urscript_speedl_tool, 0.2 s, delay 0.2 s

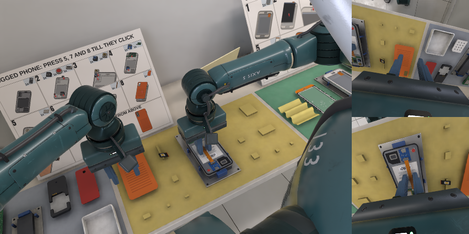R 3 562 438, 0 100 0, -91 0 -42, 15. L -177 491 326, 0 100 0, -92 0 -39, 39. Base. Camera 1422, -9 70 70, 99 13 0

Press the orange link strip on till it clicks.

speedl(in_tool([-0.052, 0.002, -0.015, 0.00, 0.00, 0.00]), a=5) # right
rq_move(228) # right
speedl(in_tool([0.000, 0.000, 0.000, 0.00, 0.00, 0.00]), a=5) # left
rq_move(166) # left
set_base([0.000, 0.000, 0.00])
